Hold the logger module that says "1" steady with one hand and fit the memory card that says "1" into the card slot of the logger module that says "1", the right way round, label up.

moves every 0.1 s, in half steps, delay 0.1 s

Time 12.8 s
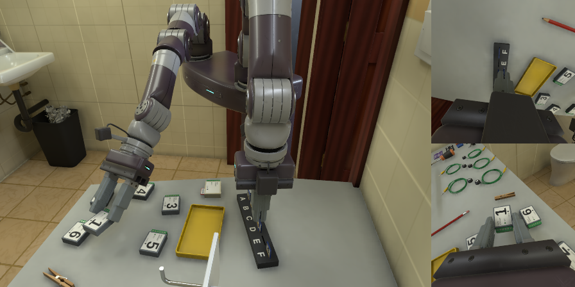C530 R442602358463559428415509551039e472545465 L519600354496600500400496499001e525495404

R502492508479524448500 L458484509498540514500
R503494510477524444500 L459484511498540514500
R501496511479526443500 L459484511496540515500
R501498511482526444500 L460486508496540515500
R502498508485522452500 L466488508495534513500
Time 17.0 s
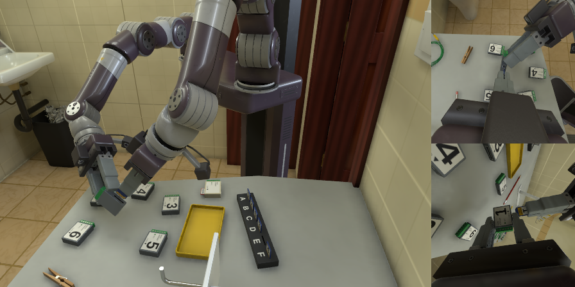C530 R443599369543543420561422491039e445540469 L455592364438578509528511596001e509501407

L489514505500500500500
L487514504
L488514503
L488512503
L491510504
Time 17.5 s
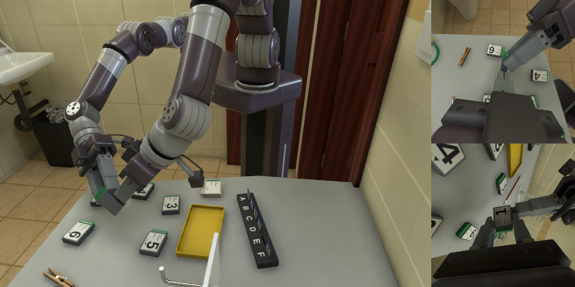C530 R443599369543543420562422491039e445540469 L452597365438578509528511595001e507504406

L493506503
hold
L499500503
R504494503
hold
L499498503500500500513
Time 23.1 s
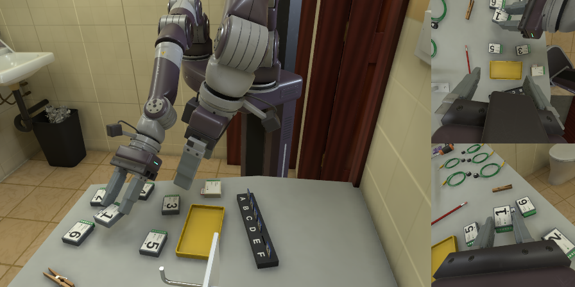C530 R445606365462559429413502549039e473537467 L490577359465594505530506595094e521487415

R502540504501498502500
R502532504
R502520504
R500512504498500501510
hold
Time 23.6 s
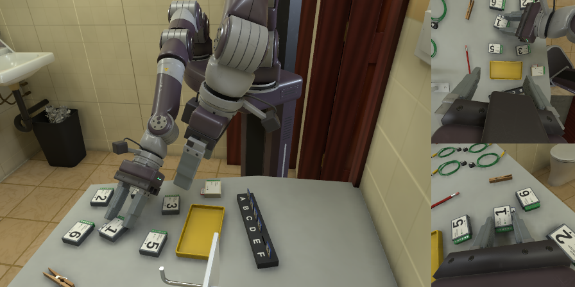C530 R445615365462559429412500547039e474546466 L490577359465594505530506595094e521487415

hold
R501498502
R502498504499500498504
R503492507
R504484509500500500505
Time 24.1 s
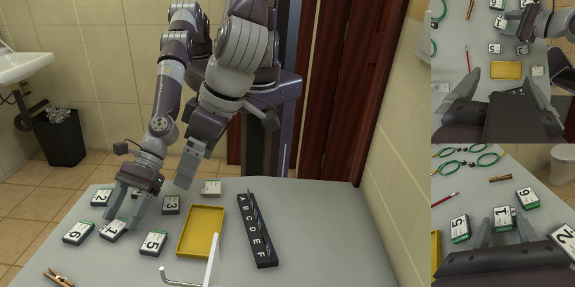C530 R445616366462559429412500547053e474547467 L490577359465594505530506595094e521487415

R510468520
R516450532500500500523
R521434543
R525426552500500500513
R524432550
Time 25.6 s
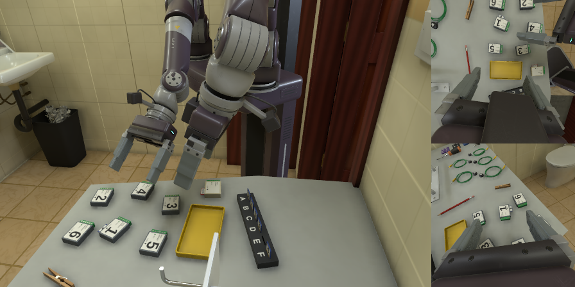C530 R453594380462559429412500547094e478522480 L490577359465594505530506595094e521487415

hold
L501498502
hold
hold
hold
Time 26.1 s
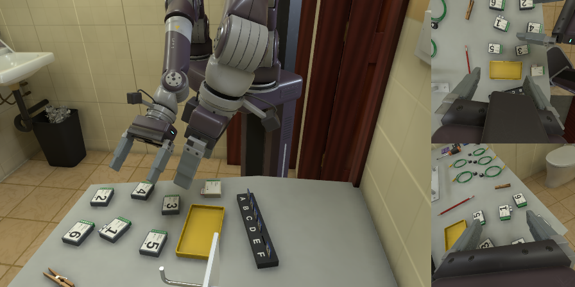C530 R453594380462559429412500547094e478522480 L490576359465594505530506595094e521487415

done
